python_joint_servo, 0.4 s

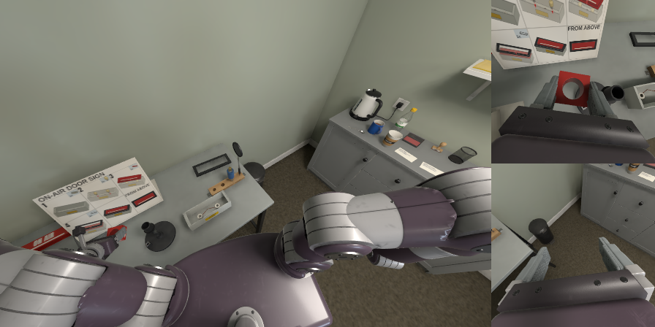R joints 109 1 44 130 96 49 -1, 143 -461 312, 67 -38 -64, -41 -90 10, 94. L joints 65 26 47 103 113 43 4, 339 455 207, 71 2 -71, 1 -100 -2, 55. Torso joints 853. Base. Camera 12 -19 922, 59 -16 -79, -27 -96 0
right.servo_j([1.905, 0.020, 0.768, 2.261, 1.673, 0.858, -0.014])
right.gripper.move(0.094)
left.servo_j([1.135, 0.456, 0.814, 1.796, 1.968, 0.752, 0.065])
left.gripper.move(0.055)
torso.move(0.853)
base.move(0.000, 0.000, 0.000)

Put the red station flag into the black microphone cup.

left.servo_j([1.095, 0.445, 0.655, 1.861, 1.487, 0.774, 0.215])
left.gripper.move(0.045)
